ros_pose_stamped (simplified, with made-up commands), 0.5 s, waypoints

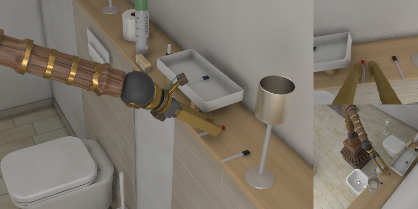R 878 -242 41, 76 1 -65, 2 -100 0, 20. Camera 218 -1172 934, 37 72 -59, 89 -45 1
pose: {position: {x: 0.8781, y: -0.2423, z: 0.0412}, orientation: {x: -0.907, y: -0.008, z: -0.421, w: 0.003}}
gripper: {position: 0.0198}

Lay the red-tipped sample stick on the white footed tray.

pose: {position: {x: 0.8888, y: -0.2318, z: 0.0244}, orientation: {x: -0.907, y: -0.008, z: -0.420, w: 0.003}}
